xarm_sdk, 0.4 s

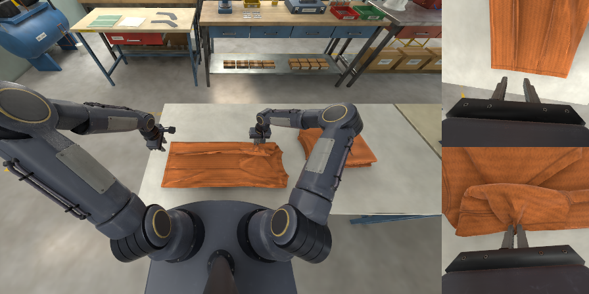R 546 -214 820, 0 0 -100, 0 100 0, 6. L 446 288 942, 14 -1 -99, -99 1 -14, 35. Base. Head 0 58. Camera 42 0 1579, 53 0 -85, 0 -100 0
right.set_servo_cartesian([546.4, -213.8, 819.7, 179.9, 0.1, 179.8])
right.set_gripper_position(49)
left.set_servo_cartesian([445.6, 287.8, 942.0, -171.7, -0.4, -90.5])
left.set_gripper_position(267)
base.move(0.0, 0.0, 0.0)
head.move(0.1, 58.0)

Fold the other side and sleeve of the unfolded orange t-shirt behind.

right.set_servo_cartesian([544.8, -213.6, 822.4, 179.9, 0.5, 179.8])
right.set_gripper_position(53)
left.set_servo_cartesian([445.6, 287.8, 942.1, -171.7, -0.4, -90.5])
base.move(0.1, 0.0, 0.0)
head.move(0.0, 57.9)
